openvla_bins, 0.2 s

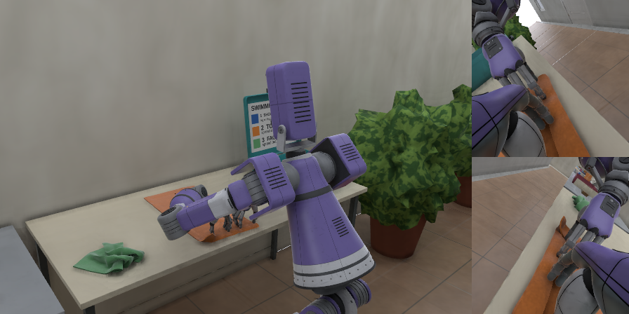R 50 297 1859, -4 95 32, -82 15 -55, 62, tips 15 8 124, 21 86 126, 4 85 125, -12 86 121. L -67 321 1785, -1 94 34, -82 18 -54, 62, tips 15 -8 125, 21 -85 126, 4 -85 125, -13 -86 122. Base. Camera 922, 3 -94 -33

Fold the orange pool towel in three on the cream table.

128 129 127 128 128 128 168 128 128 128 128 128 128 128 128 128 128 128 128 128 129 127 128 128 128 167 128 128 128 127 127 127 128 128 128 128 128 128 128 128 128
